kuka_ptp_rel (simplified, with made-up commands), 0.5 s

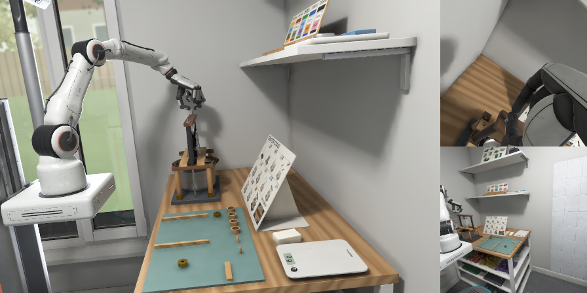R joints -59 28 71 -57 77 50, 511 543 382, 0 0 -100, 100 -4 0, 5, tips 24 48 155, 25 85 157, 9 64 89, -14 61 80, -32 60 73. Torso joints 586. Base. Camera 589 -1141 554, 3 98 -21, 100 -5 -8

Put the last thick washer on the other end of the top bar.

PTP_REL {A1 0.09, A2 0.80, A3 -0.97, A4 0.03, A5 0.11, A6 -0.23}
GRIP(0.0)
SET_thumb({thumb_x -0.2, thumb_y -1.0, thumb_z 0.1})
SET_middle({middle_x 0.0, middle_y 0.0, middle_z 1.1})
SET_little({little_x 0.5, little_y -1.1, little_z -0.1})
